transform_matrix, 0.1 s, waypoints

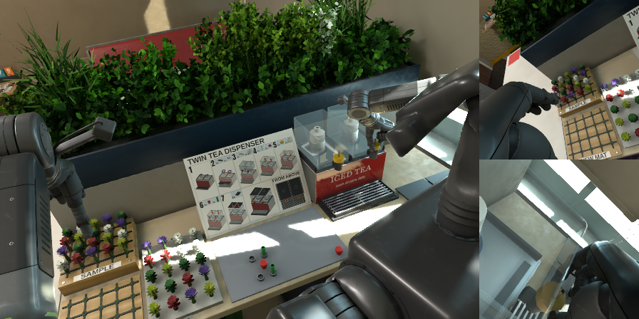R 470 -440 1018, 0 -2 -100, -11 -99 2, 15, tips 8 26 124, 21 67 126, 7 45 69, -10 41 62, -22 41 56. L 377 463 1314, 0 0 -100, -100 0 0, 96, tips 15 12 123, 21 -106 124, 4 -106 125, -13 -107 122, -28 -104 102. Base. Camera -143 393 1670, 74 -36 -56, -51 -85 -13
right matrix: 0.994 -0.109 -0.003 0.470 -0.109 -0.994 -0.016 -0.440 -0.001 0.016 -1.000 1.018; gripper: 0.015; thumb: 0.008 0.026 0.124; index: 0.021 0.067 0.126; middle: 0.007 0.045 0.069; ring: -0.010 0.041 0.062; little: -0.022 0.041 0.056
left matrix: 0.000 -1.000 0.000 0.377 -1.000 0.000 -0.001 0.463 0.001 0.000 -1.000 1.314; gripper: 0.096; thumb: 0.015 0.012 0.123; index: 0.021 -0.106 0.124; middle: 0.004 -0.106 0.125; ring: -0.013 -0.107 0.122; little: -0.028 -0.104 0.102
base: 0.000 0.000 0.000

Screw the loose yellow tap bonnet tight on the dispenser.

right matrix: 0.994 -0.113 -0.002 0.472 -0.113 -0.994 -0.013 -0.439 -0.001 0.014 -1.000 1.019; gripper: 0.001; thumb: 0.021 0.045 0.118; index: 0.018 0.049 0.120
left matrix: 0.000 -1.000 0.000 0.377 -1.000 0.000 -0.001 0.463 0.001 0.000 -1.000 1.313
base: 0.001 0.000 0.000
